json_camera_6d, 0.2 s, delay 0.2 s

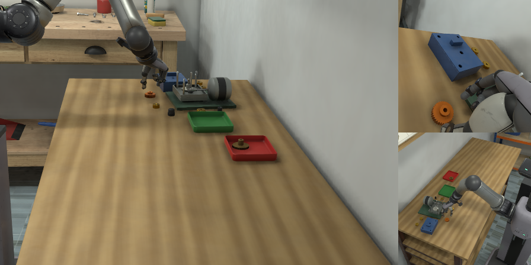R -149 -151 1878, -23 82 53, 76 -19 62, 27, tips 12 12 105, 13 66 105, 5 37 62, -8 33 55. Base. Camera 549, 4 -94 -34
{"arm": {"position": [-0.149, -0.151, 1.878], "rotation": [-0.602, -0.547, 0.581, 0.764, -0.185, 0.618], "gripper": 0.027, "thumb": [0.012, 0.012, 0.105], "index": [0.013, 0.066, 0.105], "middle": [0.005, 0.037, 0.062], "ring": [-0.008, 0.033, 0.055]}, "base": [0.000, 0.000, 0.000]}

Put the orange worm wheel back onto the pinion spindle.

{"arm": {"position": [-0.154, -0.125, 1.897], "rotation": [-0.602, -0.547, 0.581, 0.764, -0.185, 0.618], "gripper": 0.027, "thumb": [0.012, 0.013, 0.104], "index": [0.013, 0.066, 0.105], "middle": [0.005, 0.037, 0.062], "ring": [-0.008, 0.033, 0.056]}, "base": [0.000, 0.000, 0.000]}
